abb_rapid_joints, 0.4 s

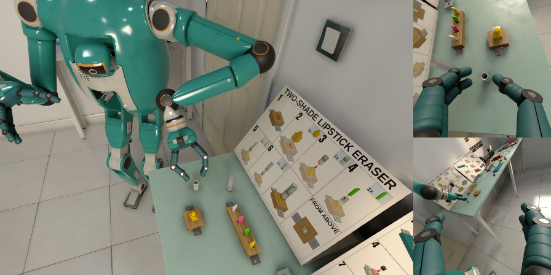R joints 21 13 3 132 69 -84 84, 391 -47 214, 33 89 -32, 80 -44 -41, 126, tips 0 -75 146, 12 74 147, -12 74 147. L joints 37 83 -56 137 -155 89 0, 374 405 64, 47 44 -76, 38 -88 -28, 34, tips 0 26 145, 12 -25 146, -12 -25 146. Torso joints 470. Base. Camera 794 500 615, -73 -11 -68, -18 98 4
T_ROB_R: MoveAbsJ [21.1,12.6,2.7,132.3,68.7,-83.5,84.5], vmax, fine, tool0;
T_ROB_R: g_MoveTo 126.1;
T_ROB_R: Set_thumb [0.0,-74.9,145.6];
T_ROB_R: Set_index [11.5,73.6,146.7];
T_ROB_R: Set_middle [-11.5,73.6,146.7];
T_ROB_L: MoveAbsJ [37.0,83.4,-56.1,137.2,-155.2,88.8,0.2], vmax, fine, tool0;
T_ROB_L: g_MoveTo 34.3;
T_ROB_L: Set_thumb [0.0,26.5,145.3];
T_ROB_L: Set_index [11.5,-25.2,146.3];
T_ROB_L: Set_middle [-11.5,-24.6,146.4];
Set_torso [470.1];
Set_base [0.0,0.0,0.0];

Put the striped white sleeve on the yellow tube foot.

T_ROB_L: MoveAbsJ [36.7,81.7,-56.9,134.7,-156.7,87.7,-0.3], vmax, fine, tool0;
T_ROB_L: g_MoveTo 29.7;
T_ROB_L: Set_thumb [0.0,23.5,145.2];
T_ROB_L: Set_index [11.5,-22.7,146.3];
T_ROB_L: Set_middle [-11.5,-22.1,146.4];
